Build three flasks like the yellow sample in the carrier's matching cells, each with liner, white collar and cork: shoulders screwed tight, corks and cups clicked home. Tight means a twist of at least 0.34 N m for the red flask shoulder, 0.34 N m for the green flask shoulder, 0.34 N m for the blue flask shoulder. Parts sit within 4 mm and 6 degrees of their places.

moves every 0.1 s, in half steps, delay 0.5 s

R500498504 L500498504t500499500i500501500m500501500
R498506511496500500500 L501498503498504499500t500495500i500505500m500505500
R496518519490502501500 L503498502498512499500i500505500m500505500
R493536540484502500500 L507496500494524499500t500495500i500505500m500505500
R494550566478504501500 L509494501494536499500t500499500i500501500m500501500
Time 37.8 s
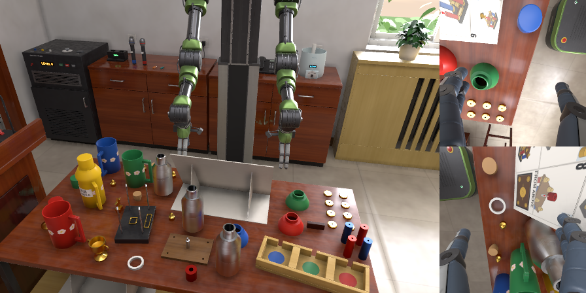C531 R462701566500600500493500400126t500425646i512574647m488574647e467614630 L572701558500600500507500600126t500575645i512426647m488426647e577615622

R500554592478502501500 L510492499491542499500t500491503i500506502m500506502
R509550609480500502500 L508488498491546499500t500499500i500500499m500500499
R518540617485496503500 L506486497491546499500t500493501i500505501m500505501
R529532618488492500500 L505484496493548500500t500488502i500509502m500509502
R539520617493490500500 L504482493494548499500t500502499i500499500m500499500
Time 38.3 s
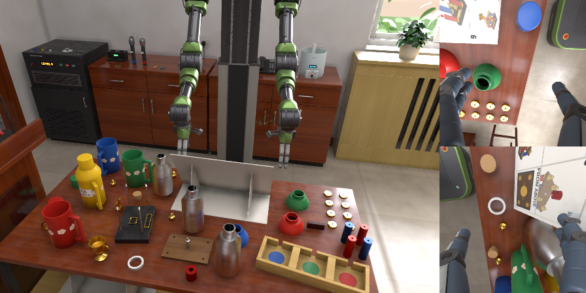C531 R462704569500600495492495400126t500425646i512574647m488574647e467619635 L573701557500600498515502599120t500569646i512432647m488432647e577615623

R544512615493488500500 L502480492496548500500i500497499m500497499
R550500614495486501500 L501476491496546500500
R554494614496484500500 L500474493496546502500
R551490601496484500500 L499472495496546502500
R541490581497486498500 L499470495498548503500
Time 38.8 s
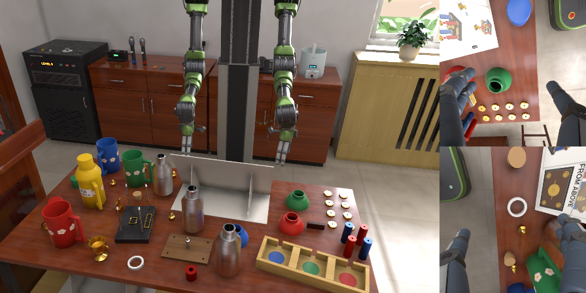C531 R465714590499598483494483402126t500425646i512574647m488574647e469636664 L574699556499600493546507589103t500559648i512439648m488439648e576620628

R527492553498490499500 L499468495499548502500
L497466494499548502500
R506498510 L496464491499548502500
L495464493501546503500
L497462494501546503500
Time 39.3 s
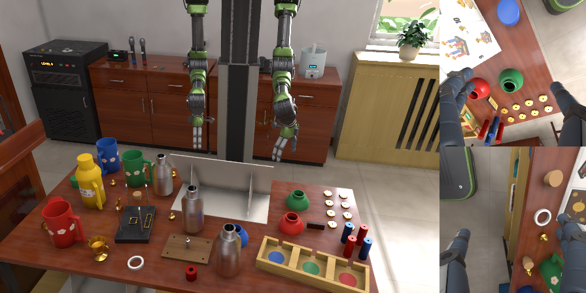C531 R475713612500598479504479402126t500425646i512574647m488574647e472641690 L574694554495599491572510569116t500567646i512434647m488434647e575623632

L498460496501546503500
L498458496501548503500
L499458495501548503500
L498456492501548503500
L499456490500548500500
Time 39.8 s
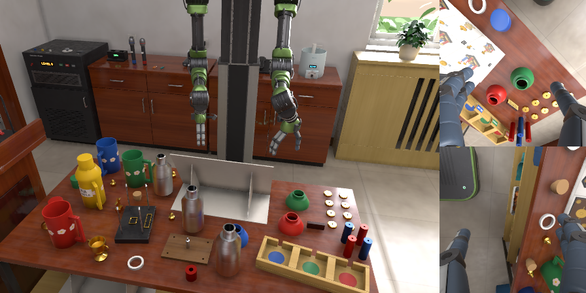C531 R477713616501598478507478403126t500425646i512574647m488574647e471642697 L574687552490599494591512541116t500567646i512434647m488434647e575625634

L501456491500546500500
L501456491500546500500
L501454491500546500500
L502452489500548500500
L503452488500548500500
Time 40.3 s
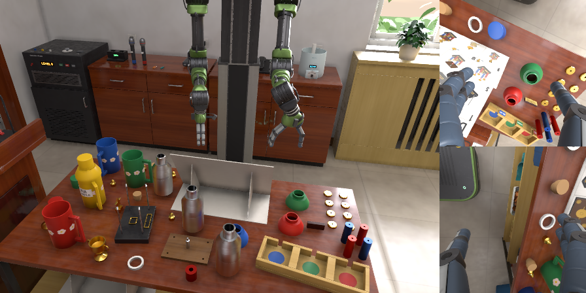C531 R477713617501598478507478403126t500425646i512574647m488574647e471642697 L573679551487599498599513509116t500567646i512434647m488434647e575626636

L504452486500548500500
L505452484498546499500
L505452484499546497500
L506450482498546496500
L506450482498548496500
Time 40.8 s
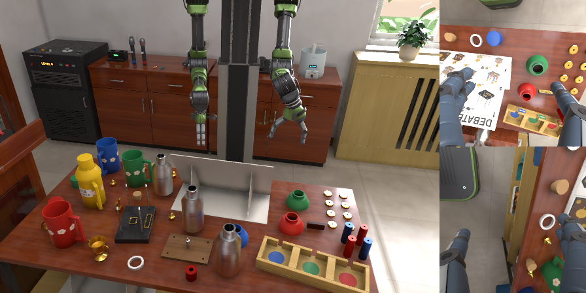C531 R477713617501598478507478403126t500425646i512574647m488574647e471642697 L573670549487599503596513476116t500567646i512434647m488434647e575626636

L506450478495548497500
L507450476493548496500
L508448474493546496500
L509448473491546495500
L508446470492546493500
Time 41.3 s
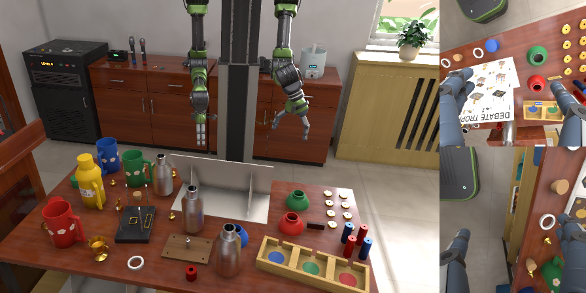C531 R477713617501598479507478403126t500425646i512574647m488574647e471642697 L574660545490599507583512446116t500567646i512434647m488434647e575625634

L506446469491546492500
L505452471491540492500
L505460475491532495500
L505472484495522497500
hold
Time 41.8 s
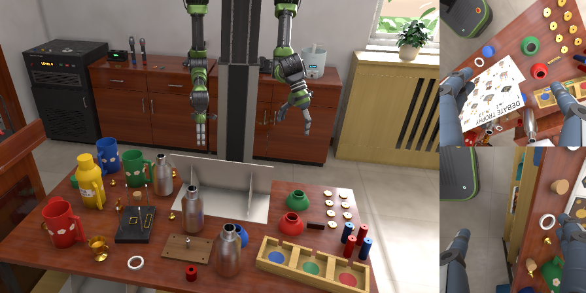C531 R477713617501598478507478403126t500425646i512574647m488574647e471642697 L575650539495600505561507421116t500567646i512434647m488434647e576623632

hold
hold
hold
hold
hold
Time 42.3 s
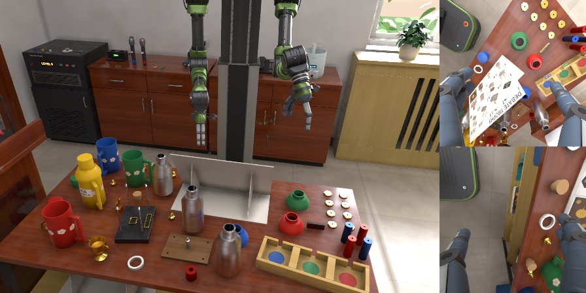C531 R477713617501598478507478403126t500425646i512574647m488574647e471642697 L577642534500600501540501408116t500567646i512434647m488434647e576621629

L500498504
L499498506
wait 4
B500500498
B501501492
B503503484
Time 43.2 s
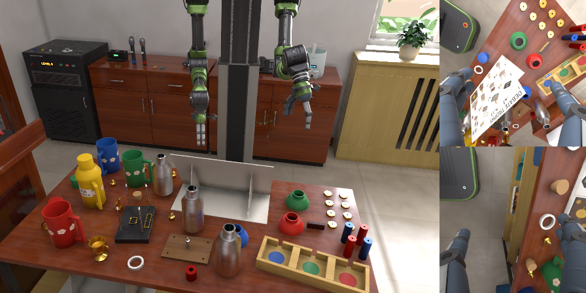C531 R477713617501598478507478403126t500425646i512574647m488574647e471642697 L577641534500600500539500408116t500567646i512434647m488434647e577621629

B504505476
B505506468
B506507461
B507508454
B508510448
B510511441
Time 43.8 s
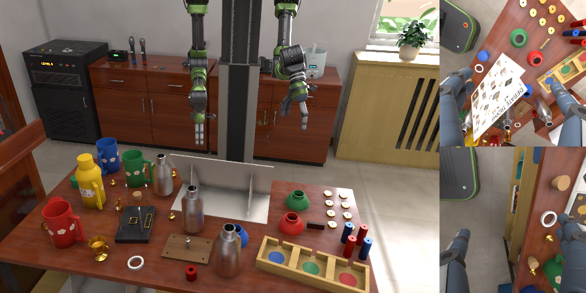C531 R475713618501598478504478402126t500425646i512574647m488574647e472642698 L572641532500600500536500407116t500567646i512434647m488434647e575621627

B511512435
B511512430
B512513425
B513514421
B514514418
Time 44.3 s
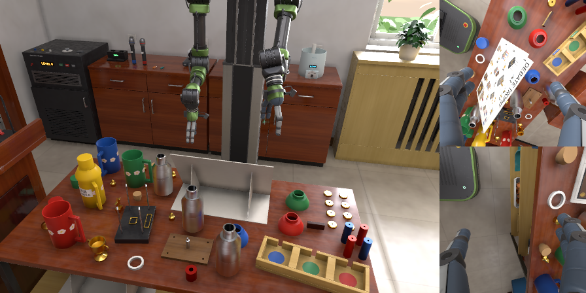C531 R465713623497598479489478403126t500425646i512574647m488574647e474642702 L547641523500600500521500402116t500567646i512434647m488434647e566621618

B514515415
B514515413
B514516411
B515515411
B515516411
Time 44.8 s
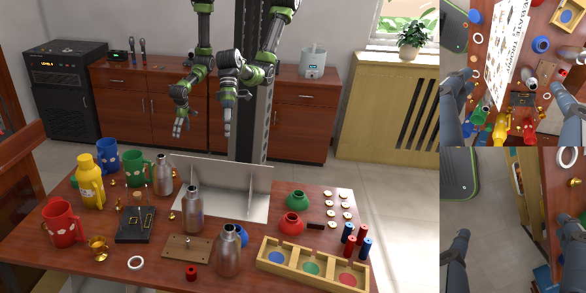C531 R450713635492598480464478409126t500425646i512574647m488574647e479642709 L503642518500600500495500400116t500567646i512434647m488434647e547621604

B515515411
B514515413
B514515415
B513515418
B513514421
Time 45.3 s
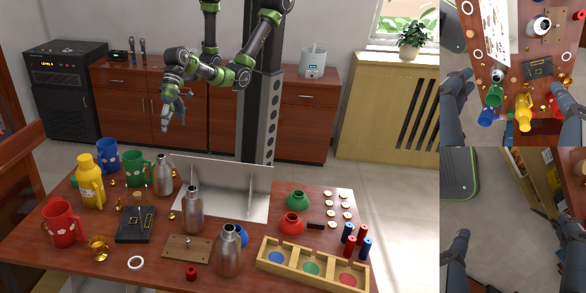C531 R437713655486598483438478425126t500425646i512574647m488574647e487642716 L452641526501600500464501407116t500567646i512434647m488434647e520621595

B512513426
L502498501 B512512431
B511511436
B509510442
B508509448
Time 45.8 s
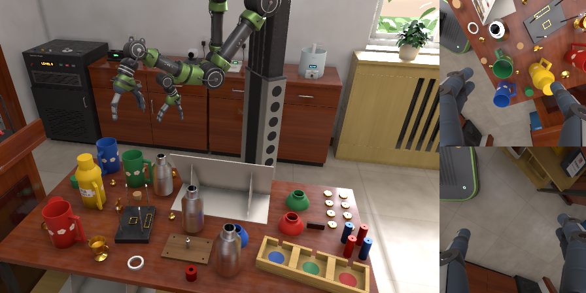C531 R431713676482598488418478447126t500425646i512574647m488574647e497642720 L406642550501600500438501421116t500567646i512434647m488434647e492621595

B507508455
B506507462
B504506469
B504504477
B503503485
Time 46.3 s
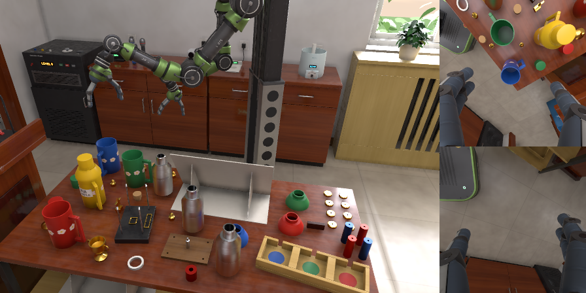C531 R430713694480598493408479467126t500425646i512574647m488574647e505642721 L377642576501600500422501438116t500567646i512434647m488434647e470621601

B501501493
hold
hold
hold
hold
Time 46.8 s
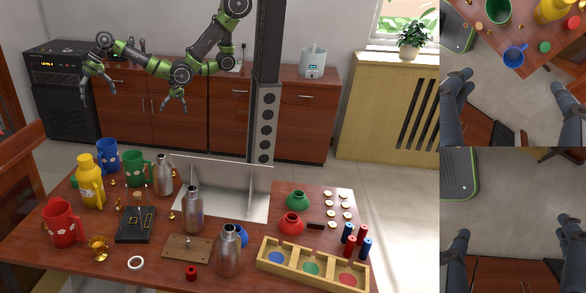C531 R431713702479598495405478478126t500425646i512574647m488574647e510642721 L365642591501600500415500447116t500567646i512434647m488434647e459621606

hold
hold
R502504501 L502502501
R502512501e498514499 L504512500e498512499
R503524499e498526499 L504524500e498526499
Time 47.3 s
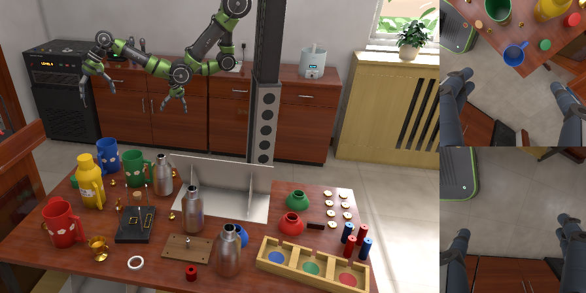C531 R432713703479598495405478479126t500425646i512574647m488574647e510642721 L365641593501600500415500448116t500567646i512434647m488434647e458621607

R503538499e498542499 L504538500e497540501
R503550499e497550498 L502550501e498548499
R502564501e496554500 L500562500e500554500
R502566501e496556500 L502566501e500556500
R502560501e496556500 L503560499e500556500
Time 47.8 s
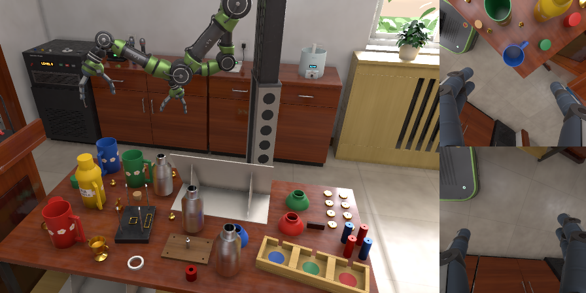C531 R432714703479598495405478478126t500425646i512574647m488574647e510642721 L365643593501600500415500448116t500567646i512434647m488434647e459621607

R502556501e497556498 L504556500e500554500
R502554501e497554498 L504552500e498554499
R502552501e497554498 L503552502e497552501
R502552501e497554498 L502552501e497552501
R501550498e498554499 L502552501e497552501
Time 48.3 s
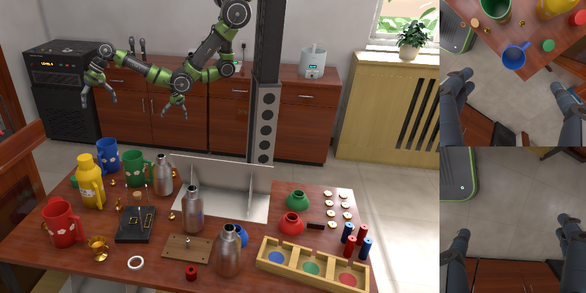C531 R432725703479598495405479478126t500425646i512574647m488574647e510651721 L364654593501600500415501448116t500567646i512434647m488434647e459631607

R503554499e498554499 L503552499e498552499
R503552499e498554499 L503550499e498552499
R502552501e498554499 L503552499e498552499
R502552501e497554498 L502552501e497552501
R502552501e496554500 L502552501e497552501
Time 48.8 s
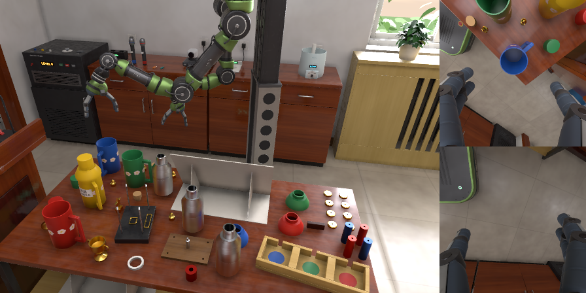C531 R432737703479598495405478478126t500425646i512574647m488574647e510662721 L365665593501600500415500448116t500567646i512434647m488434647e459642607

R500552500e497554498 L502550501e497552501
R500554500e497554498 L502552501e498552499
R500552500e498554499 L503552499e498552499
R503552499e498554499 L503552499e498552499
R503550499e498554499 L503550499e497552501
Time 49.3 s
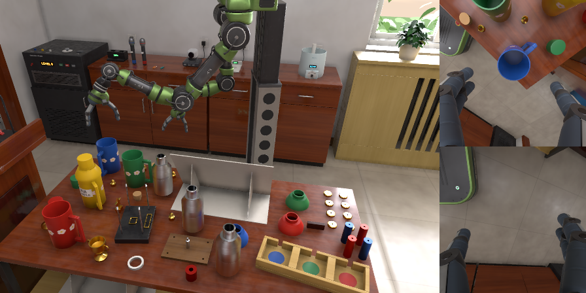C531 R432747703479598495405478478126t500425646i512574647m488574647e510673721 L365676592501600500415500448116t500567646i512434647m488434647e459653607

R503544499e500554500 L502542501e496550500
R502532501e500546500 L502532501e493542500
R502518501e498530499
hold
hold
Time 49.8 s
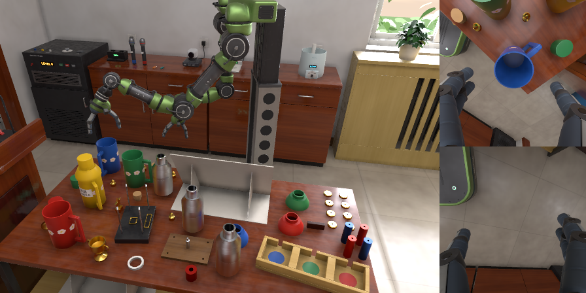C531 R432758703479598495405478478126t500425646i512574647m488574647e510684721 L365687592501600500415500448116t500567646i512434647m488434647e459664607

hold
L502512501
L499524502
L499532502
L499530502
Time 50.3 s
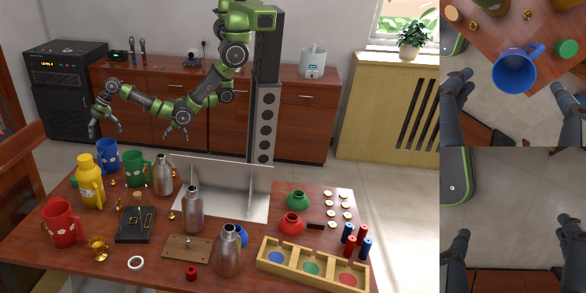C531 R432764703479598495405478478126t500425646i512574647m488574647e510693721 L365692593501600500415500448116t500567646i512434647m488434647e458672607

L501520503
hold
hold
hold
L497514505501502503500t500497500i500503500m500503500
L492530509t500496500i500504500m500504500
